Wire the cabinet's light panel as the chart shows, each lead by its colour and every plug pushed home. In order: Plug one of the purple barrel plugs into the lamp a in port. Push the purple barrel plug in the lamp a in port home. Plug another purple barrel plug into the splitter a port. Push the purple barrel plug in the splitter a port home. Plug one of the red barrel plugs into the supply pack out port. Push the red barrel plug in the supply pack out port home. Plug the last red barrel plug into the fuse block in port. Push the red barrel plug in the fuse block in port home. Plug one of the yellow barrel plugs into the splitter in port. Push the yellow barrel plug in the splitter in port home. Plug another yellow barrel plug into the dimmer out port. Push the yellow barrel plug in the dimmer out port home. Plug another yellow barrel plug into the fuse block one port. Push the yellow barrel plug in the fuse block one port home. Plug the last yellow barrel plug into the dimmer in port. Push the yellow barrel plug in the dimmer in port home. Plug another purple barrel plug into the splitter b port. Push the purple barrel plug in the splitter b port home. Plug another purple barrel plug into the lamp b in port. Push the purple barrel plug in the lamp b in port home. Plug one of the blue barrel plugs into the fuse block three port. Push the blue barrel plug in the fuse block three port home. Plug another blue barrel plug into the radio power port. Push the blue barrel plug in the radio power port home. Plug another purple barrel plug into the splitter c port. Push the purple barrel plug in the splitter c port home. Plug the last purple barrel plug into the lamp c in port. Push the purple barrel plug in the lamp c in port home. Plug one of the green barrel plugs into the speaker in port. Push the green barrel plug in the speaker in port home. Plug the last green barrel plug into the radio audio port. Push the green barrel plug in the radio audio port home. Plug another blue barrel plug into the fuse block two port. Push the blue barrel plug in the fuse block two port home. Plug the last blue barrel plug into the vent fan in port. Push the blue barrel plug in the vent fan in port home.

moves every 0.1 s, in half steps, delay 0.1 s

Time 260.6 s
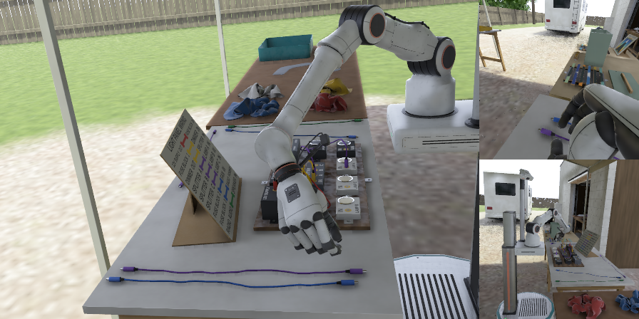C521 R542658506550586491482500402011t524544655i525590657m509562605r486557594l470556584e578547599

hold
hold
R511512492500498500500t500501500i500499500
R519526481t500504498i500496498m500500499r500500499l500500499
R525536477t500503500i500497500m500500501r500501500l500499500
R523532478t500503499i500497499m500500499r500500499l500500499
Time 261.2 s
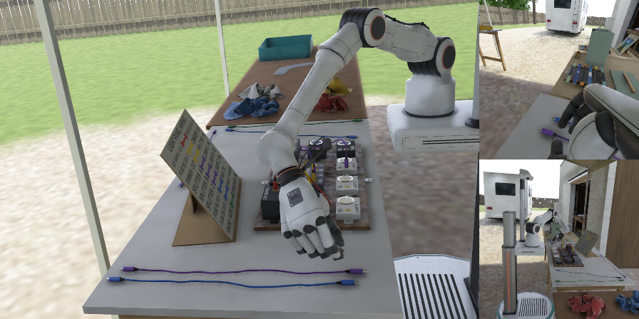C521 R543661504550586491482500402009t524545655i525589657m509562605r486557594l470556584e578550598

R523532478498498501500t501506498i501494498m500500496r500501496l501501497
R520530480t500499500i500499500m500500501r500500501l501500500
R513520488t500502499i500496499m500500499r500500499l501500499
R506514498t499497502i499502502m500500503r500500503l500500502
R500510503i500501501l500500501
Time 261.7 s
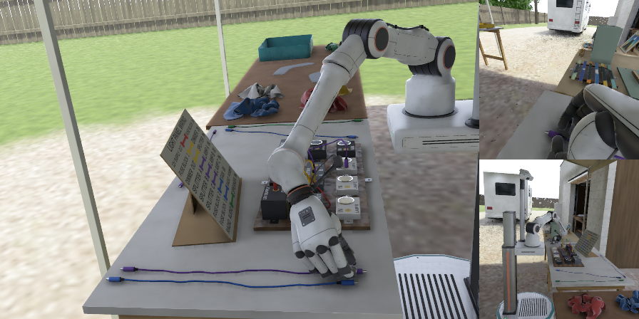C521 R549670499550586492484500401003t525548654i525585656m509561604r486557592l470556583e579556594

R501512504
R502512503i499503501
hold
hold
R504510505504500499500i498504502
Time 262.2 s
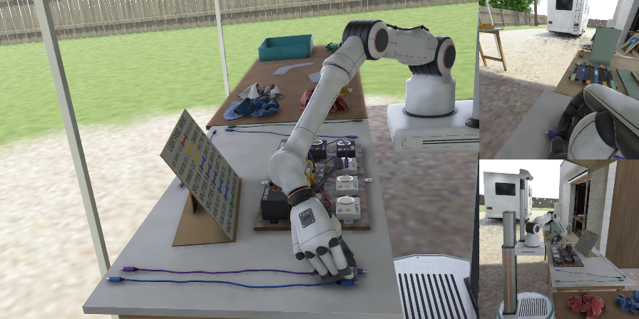C521 R548670498549586490483498401004t524547655i526585656m509561605r486557594l470556584e579556594

hold
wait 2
Rt500502499i499501500
Rt500504498i500498499m500500498r500500498l500500499
Rt501506498i501496499m500499495r500500496l501500496
Rt501507497i501495498r500500496
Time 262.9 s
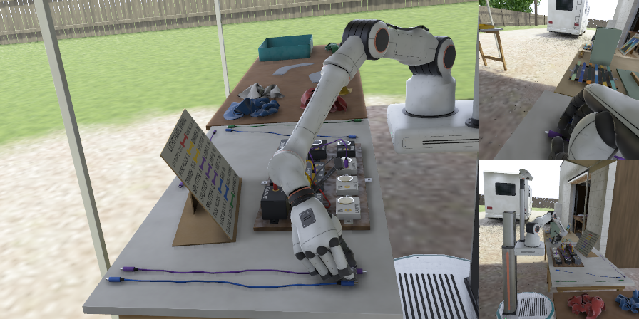C521 R548670498549586490484498401003t524548654i525585655m509562605r486557593l470556584e579556593

Rt501505498m500500495r500500496l501501496
Rt500496502i499504503m500500503r500500503l500500503
Ri498505503m500500503r500500503l500500503
Rt499495502i498505504m500500503l500499503
R504510505t500498501i498505504m500501503r500500502l500500502
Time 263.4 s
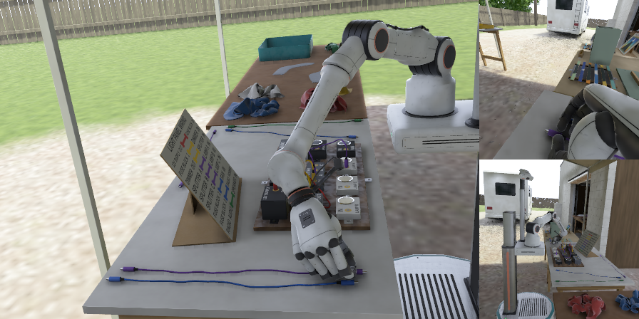C521 R548670498549586490483498401000t525550654i526582655m509561602r486557592l470556583e579556594

R504508505i498505503
R504508505t500501500
R504506505
Rt500504500i500499501
Rt500506500i501495500
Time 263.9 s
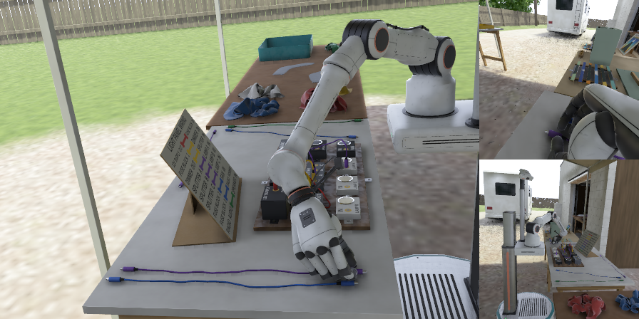C521 R548670498549586490483498401003t525549655i525585657m509562605r486557594l470556585e579556594

R502506503i501494500
R504506505t500504500i501494499
Rt500498499i500499499
Rt500502498i500496498m500500499r500500499l501500499
Rt501507495i501493496m500500496r500500496l501500496
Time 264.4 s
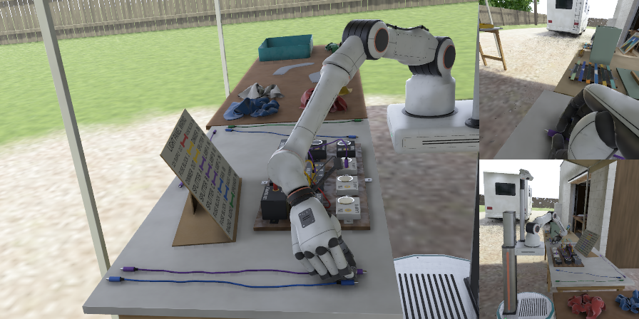C521 R548670499549586491483499401000t524553656i526580657m509562605r486557594l470556585e579556594

Rt501511495i501492496m500499495
Rm500500495r500500496l501501496
Rt501512495i501491496m500500495r500500496l501501496
Rt502512494m500500495r500500496
Rm500500496r500501496l500501497
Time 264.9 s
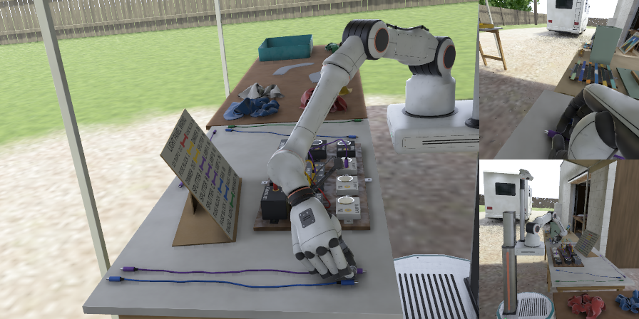C521 R548670499549586491483499401000t524552655i526579656m509562599r486557589l470557580e579556594

Rm500500496r500501496l500501497
R502500503m500500496r499501496l500501497
R502496503m500500496r499501496l500501497
R504490502
R502482503t502509495i501494497m500501497r500502498l500501498
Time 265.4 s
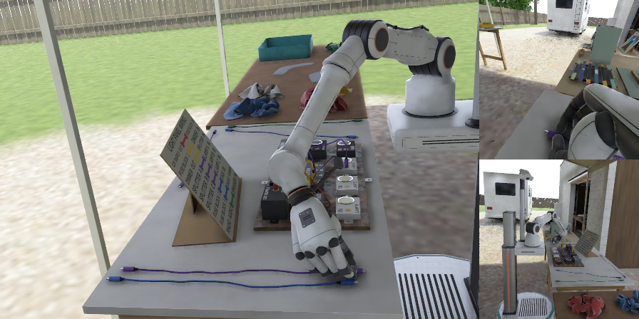C521 R548670499550586491483499401000t524552655i526579657m510562592r486558582l470558575e579556594

R498474504t501506497i500497499m500502498r500502498l500501498
R494470502i501497498
R492472503i501496498r499502499
R494476502m500501500
R497482502
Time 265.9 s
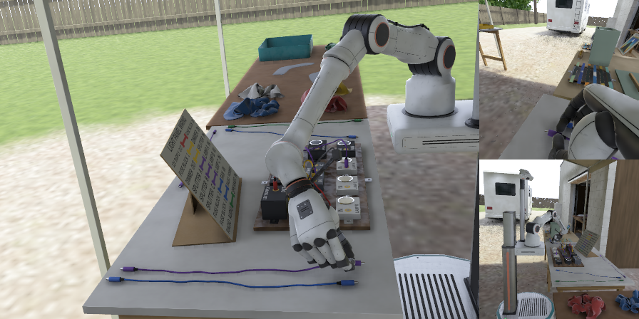C521 R547665499550586491483500401000t524553655i526580657m509563589r486560580l469560572e580552595

hold
hold
hold
R507484502502504496500
R515468504506508491500
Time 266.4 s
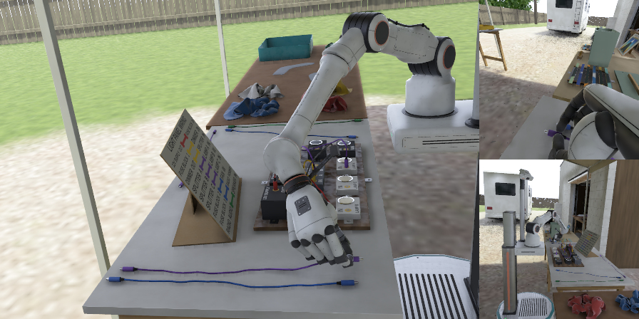C521 R546663499550586492483500401000t524553655i526580657m509564589r485561580l469560572e580552595

R525448504508512484500
R534434505510518480500t501506497i501494497
R538424507512520476500t501507496i501493496
R540420508514520475500t501509496i501492496
R542418507514520475500t502510495i502491495
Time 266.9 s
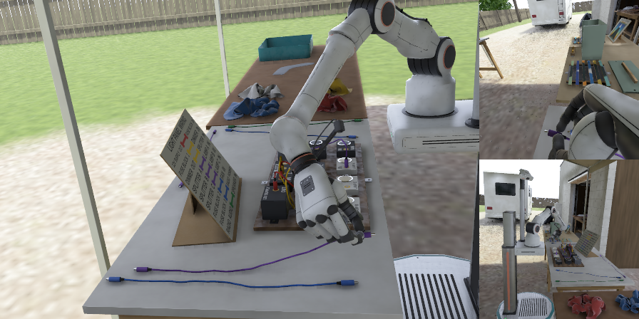C521 R555646500563577490469513406000t524553655i526580657m509564589r485561580l469560572e584541598

R542418507514520475500t502511495i502490495
R541420509514520475500
R541420509512520476500i502489495
R543418508512520476500i502489494
R542420507512518476500
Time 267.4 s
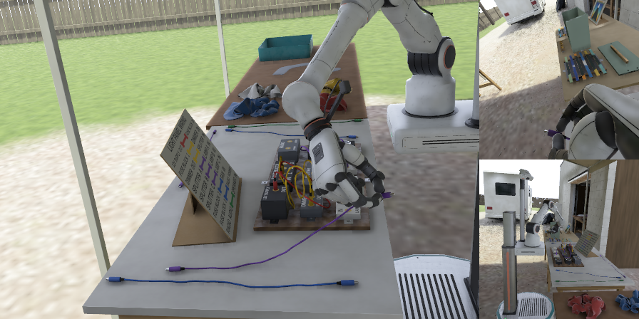C521 R567624502576563483455532416000t525553655i526580658m509564589r485561580l469560572e593525604

R542420507513518478500
R541420509513518478500
R543420511512518479500
R541420515512518479500
R535424524512520479500
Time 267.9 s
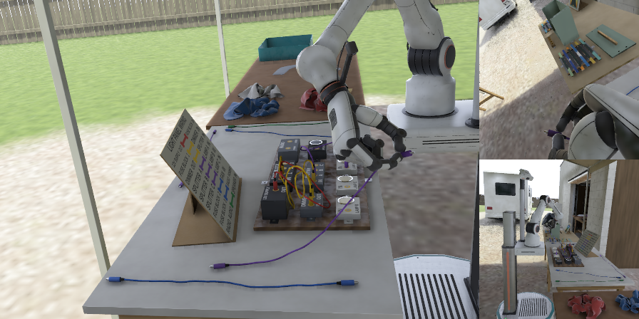C521 R577604503583550475449549429000t524553655i526580658m509564589r485561580l469560572e604513612

R529430536512522479500
R521438549513524478500
R515452558515524479500
R506466562513526478500
R498478566513526478500
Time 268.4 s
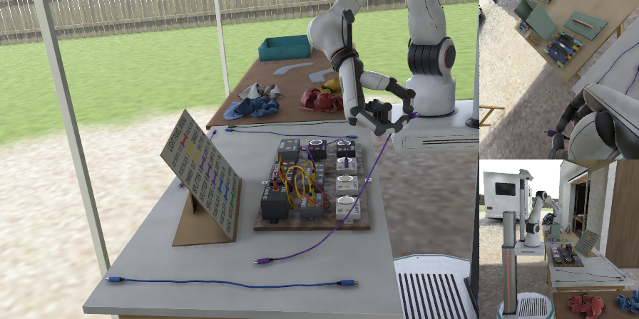C521 R584586512584537460446567448000t524553655i526580658m509564589r485561580l469560572e617502625

R494488566515526479500
R492492563515526479500
R489496563513526478500
R487500564513526478500
R486500562513526481500
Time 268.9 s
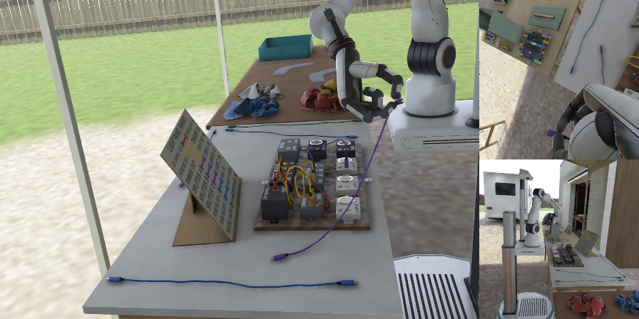C521 R582582530576525440451584474000t524553655i526580658m509564589r485561580l469560572e625497637

R485500561511526482500
R483500562511528482500
R481500559510530480500
R478498555510530480500
R477498554510528483500
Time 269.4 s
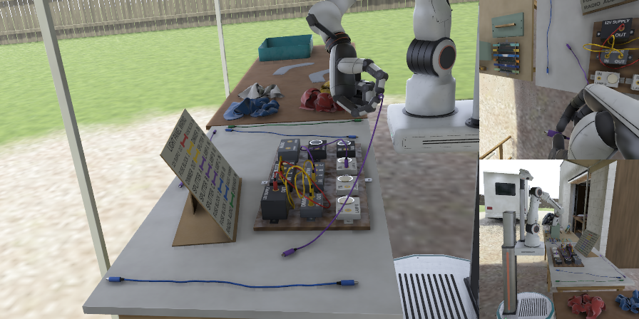C521 R577582543562520424462592493000t524553655i526580658m509564589r485561580l469560572e634495645

R473498554510530483500
R471500556509532481500
R469500552506530481500
R467498549507530482500
R461498548509532481500
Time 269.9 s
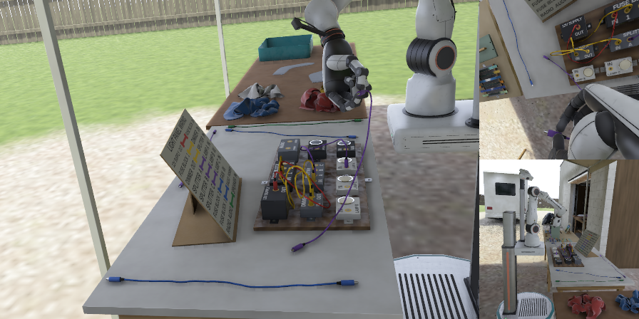C521 R568582558538517409481598510000t524553655i526580658m509564589r485561580l469560572e640495649

R461498546506530481500
R461502546506530481500
R460504547506532481500
R464506546506530481500
R467510546506530478500
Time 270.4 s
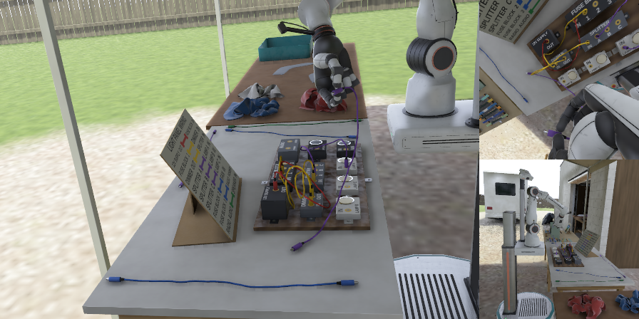C521 R556583570513518402504598519000t524553655i526580658m509564589r485561580l469560572e642495650

R473516547506530478500
R479518545505528479500
R483522545503528478500
R486526545505528476500
R492530543506528474500
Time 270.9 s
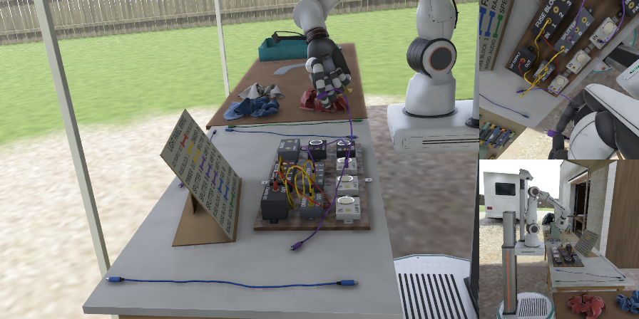C521 R548588582490522403530594518000t525553655i526580658m509564589r485561580l469560572e641495650

R496530542506526474500
R501534542506526474500
R504536539506526474500
R506534538506524474500
R507534537504524472500
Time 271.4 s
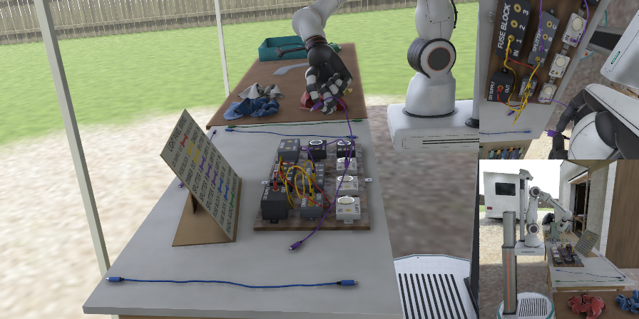C521 R547598593473531409557582511000t525553655i526580658m509564589r485561580l469560572e638495650

R506536535504524472500
R506538535504524472500
R507536537506524474500
R507536537504524472500
R506534535504524472500
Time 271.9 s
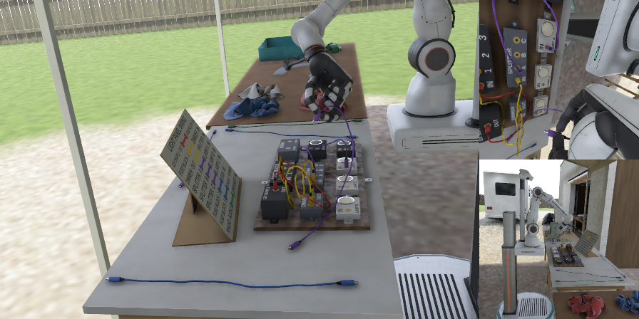C521 R548609604463543418577564498000t525553655i526580658m509564589r485561580l469560572e632495650

R506536535504524472500
R508534534504524472500
R506536535506524471500
R504536536506524471500
R503536535506522474500
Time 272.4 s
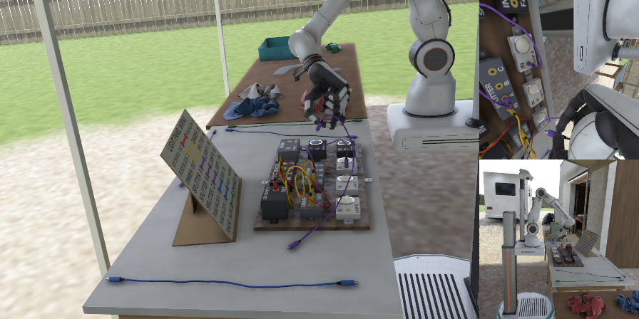C521 R549619614459557429589541481000t525553655i526580658m509564589r485561580l469560572e624496652

R505536534504522472500
R506536535504524472500
R506536535504524472500
R506536535504522472500
R503540535504522472500
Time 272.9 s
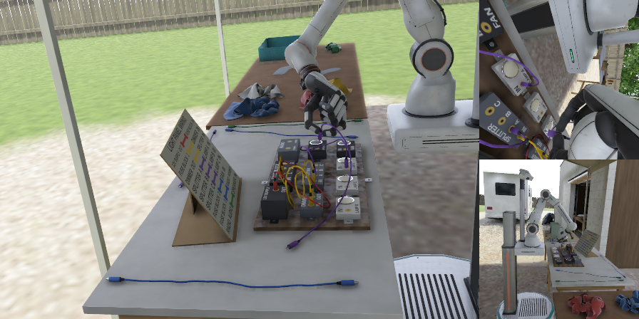C521 R550630624462570440591517462000t525553655i526580658m509564589r485561580l469560572e613500656

R501544529506520474500
R500550524503516478500
R499554518502512486500
R493554510502506493500
R487548502
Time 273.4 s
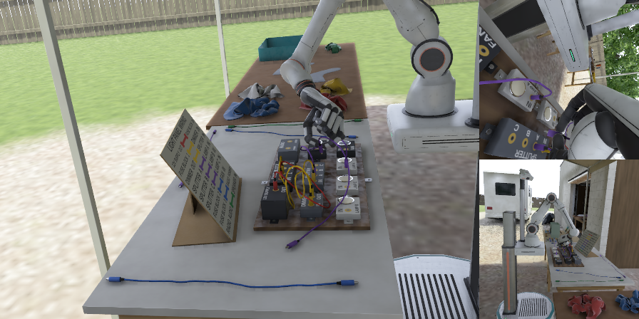C521 R550644631469579447586500449000t525553655i526580658m509564589r485561580l469560572e599506662

R480540497
R475530493
R478518494
R486508495
R494502499
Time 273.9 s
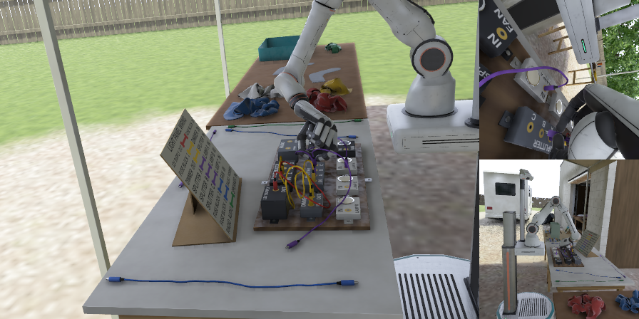C521 R544653630469579447586500449000t525553655i526580658m509564589r485561580l469560572e589513663

Rt501508496i501491495r500501499
Rt501505498i501494497
hold
hold
hold
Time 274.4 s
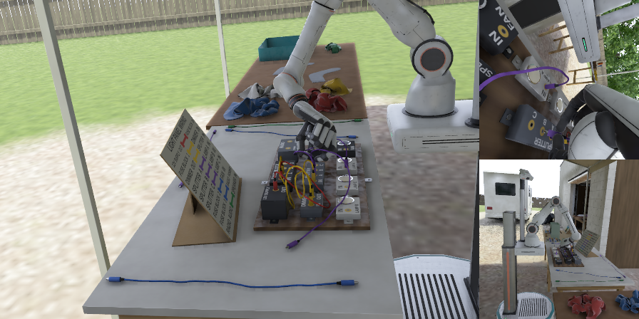C521 R544654630469579448586500449000t525553655i526580658m509564589r486561579l469560572e589514663

hold
R502498499
hold
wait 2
R503502498
R505506496
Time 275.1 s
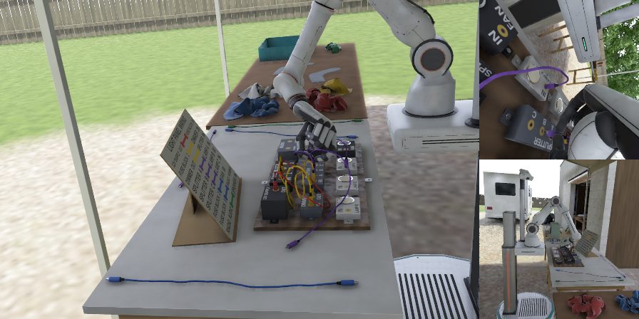C521 R544653629469579448586500449000t525553655i526580658m509564589r486561579l469560572e589514663

R502508493
R501508492
R501508492
R504508495497500502500
R507504502488500507500
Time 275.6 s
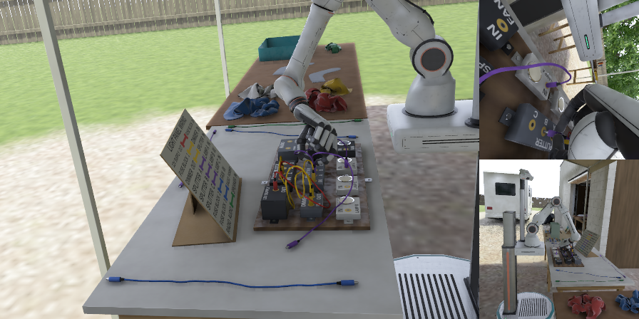C521 R544656627469579448586500449000t525553655i526579657m509564589r486561579l469560572e587515662

R508500511478500511500t501506497i501494497
R509500516473500514500t501507497i501493496
R508500514475500516500t501508496i501492495
R508502514475500516500t501509496i501491495
R508504511475500513500t502510495i502490494
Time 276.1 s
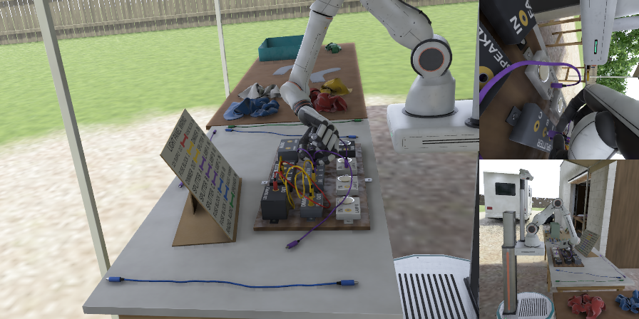C521 R545656629462567436586500449000t524553655i526579657m509564589r486561579l469560572e585519670

R506504508484500509500t502509496i502491495
R502504503t502510495i502490495
Rt502511495i502489494
hold
hold
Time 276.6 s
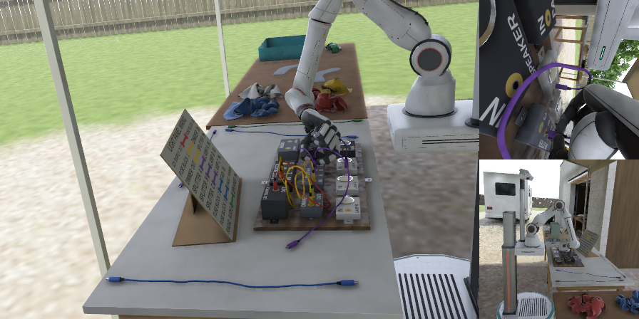C521 R545656630457554427586500449000t524553655i526579657m509564589r486561579l469560572e582523675

R501502502
R500504503
R500508503
R501508502
R500506500
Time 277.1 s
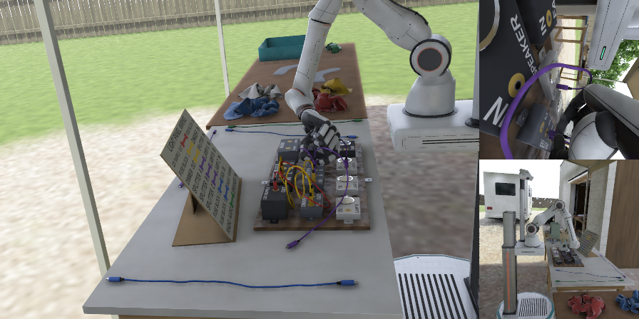C521 R545656630457554427586500449000t523553655i526579657m509564589r486561579l469560572e582523675

hold
hold
hold
R501502502
R501500502t503513494i503487493r500500501l500500501
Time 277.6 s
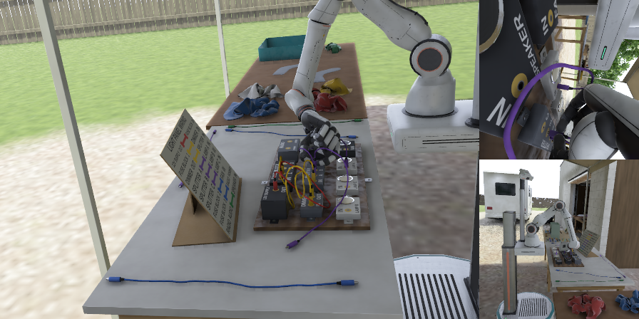C521 R545656630457554428586500449000t523554655i526579657m509564589r486561579l469560572e581524675

Rt503508496i502492495m500499504r500499502l501499502
Rt502500498i500500497m499497510r500496508l502497507
Rt501495500i499506499m499499510r500497512l501497510
Rt501494501i499507500m500499507r500498510l501498509
Rt500494501i499506501m500500503r500499506l500499505
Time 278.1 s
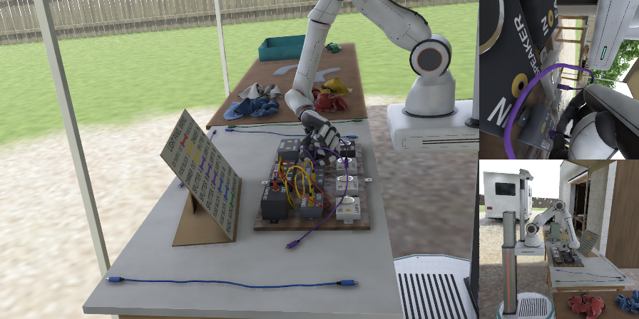C521 R545657630457554428586500449000t524553653i526581655m509562597r486558587l470557578e582524675

Ri499502500m500500503r500500503l500500502
Rt500499500m500500503r500500502l500500502
R502498499i500499500m500500503r500500501
R497498492m500500503
R493498488m500500503
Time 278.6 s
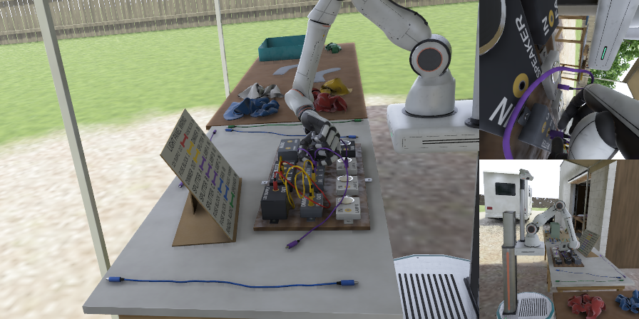C521 R545657630457554428586500449006t524547655i525587656m509561603r486557594l469556585e581524675

R496498491
hold
hold
Rt500503500i500497500
Rt500505500i500495500
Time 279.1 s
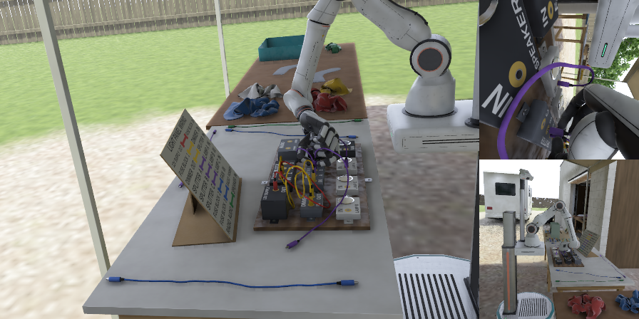C521 R544656629457554428586500449005t524547655i525586657m509561605r486557594l469556585e581524674

hold
Rt500504500i501495500
Rt500498500i500499500
Rt501505497i502493497m500501498r500500498l501500498
Rt502513494i503486493m500500496r500500496l501500496
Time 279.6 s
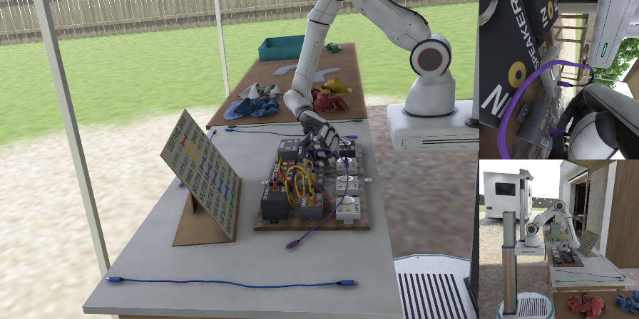C521 R544656629457554428586500449000t524551655i526582657m509561605r486557594l469556585e581524674

Rt502518491i503482490m500500495r500500496
Rm500500495r500500496l501501496
Rm500500495r500500496l501501496
Rm500500496r500500496
Rm500500496r500501496l500501497
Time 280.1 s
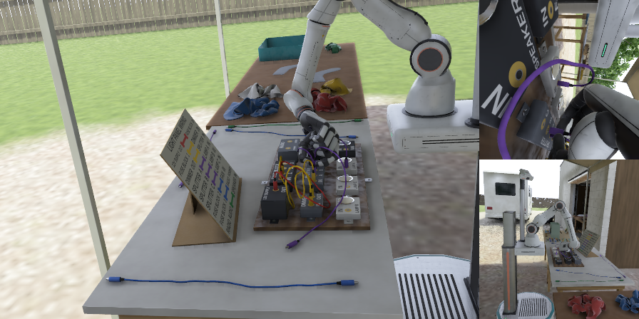C521 R544657628457554428586500449000t525553653i526580656m509562598r486557587l470557579e581524674

Rm500500496r500501496l500501497
hold
Rm500500496r500501496l500501497
R500498500
R497500502m500501497r499501497l500501497
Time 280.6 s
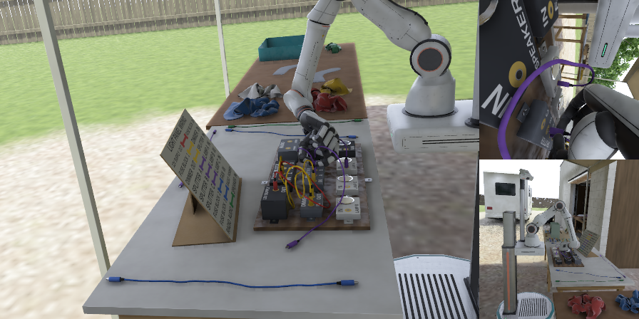C521 R544657628457554428586500449000t525553653i526580656m509562592r486558582l469558574e581524674

R497502502
R497506502m500502498r499502499
R498508501
R498510501
R498512501
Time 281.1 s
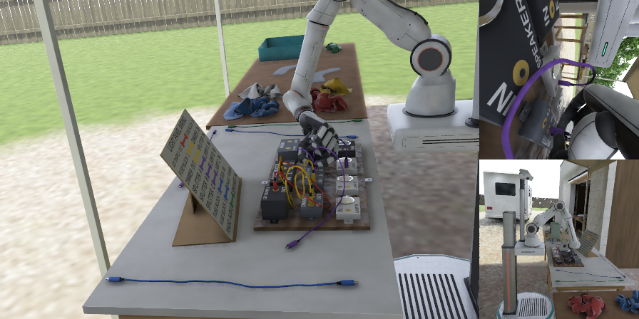C521 R543657629457554428586499449000t524554653i526580656m509564589r485560580l469559572e580524674

R497516502
R498516501
R498510501
hold
hold
